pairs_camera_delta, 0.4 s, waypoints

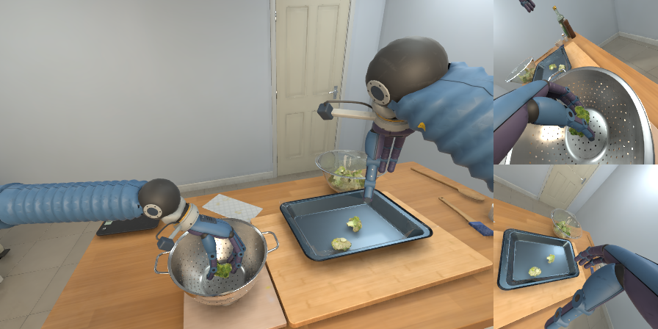R 259 32 465, 7 90 43, 55 -39 73, 116, tips 15 -27 139, 23 111 142, 6 111 142, -11 112 137. L -60 258 557, 14 95 27, -94 21 -26, 40, tips 14 -10 144, 23 -66 142, 6 -64 141, -11 -65 138. Camera 559, -7 -90 -43

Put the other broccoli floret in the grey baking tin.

R: position x=+0 y=+0 z=+0 rotation rx=+0.1 ry=+0.0 rz=+0.0 | L: position x=+35 y=-83 z=-18 rotation rx=+1.3 ry=-11.5 rz=-4.1 grip=-15 thumb thumb_x=+0 thumb_y=-9 thumb_z=+1 index index_x=-1 index_y=+7 index_z=-2 middle middle_x=+0 middle_y=+2 middle_z=-1 ring ring_x=+0 ring_y=+3 ring_z=+0
